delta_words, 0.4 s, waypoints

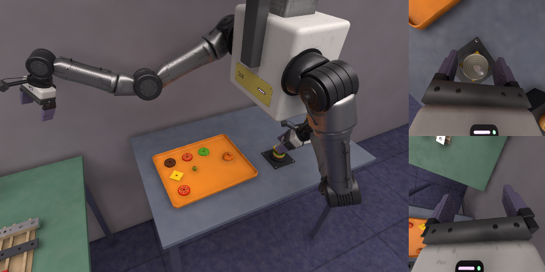R -582 457 695, -44 89 -11, -79 -33 51, 94. L 361 757 840, -63 75 23, 36 1 93, 71. Base. Camera 846, 0 64 77, 100 0 0

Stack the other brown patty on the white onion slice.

L left 7 up 69 tipaway 0 B500500500
